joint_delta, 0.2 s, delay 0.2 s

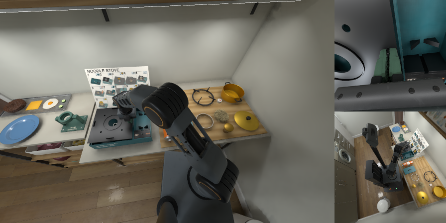R joints -55 41 88 5 49 40, 353 432 101, -3 6 -100, 20 -98 -7, 4. Torso joints 478. Base. Camera 12 172 715, 57 4 -82, 7 -100 0

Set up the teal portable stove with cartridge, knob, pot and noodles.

R504506504506486491496
